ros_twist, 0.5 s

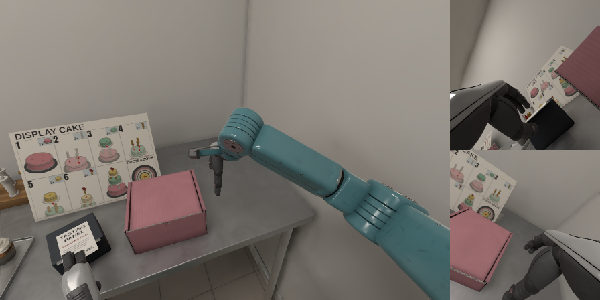R 556 -52 1061, -2 14 -99, 100 -1 -2, 92, tips 15 -6 124, 21 100 125, 4 100 125. L 427 281 934, 69 44 -58, -49 -31 -82, 33, tips 15 -23 125, 21 -71 125, 4 -71 125. Base. Head -9 35. Camera 135 -14 1443, 81 -13 -57, -15 -99 0

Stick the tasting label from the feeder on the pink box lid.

right_twist: {linear: {x: 0.000, y: 0.000, z: 0.000}, angular: {x: 0.00, y: 0.00, z: 0.00}}
right_gripper: {position: 0.092}
right_thumb: {thumb_x: 0.000, thumb_y: 0.000, thumb_z: 0.000}
right_index: {index_x: 0.000, index_y: 0.000, index_z: 0.000}
right_middle: {middle_x: 0.000, middle_y: 0.000, middle_z: 0.000}
left_twist: {linear: {x: 0.052, y: 0.039, z: -0.010}, angular: {x: 0.00, y: 0.00, z: 0.03}}
left_gripper: {position: 0.033}
left_thumb: {thumb_x: 0.000, thumb_y: 0.000, thumb_z: 0.000}
left_index: {index_x: 0.000, index_y: 0.000, index_z: 0.000}
left_middle: {middle_x: 0.000, middle_y: 0.000, middle_z: 0.000}
cmd_vel: {linear: {x: 0.000, y: 0.000}, angular: {z: 0.000}}
head: {pan: 0.00, tilt: 0.00}
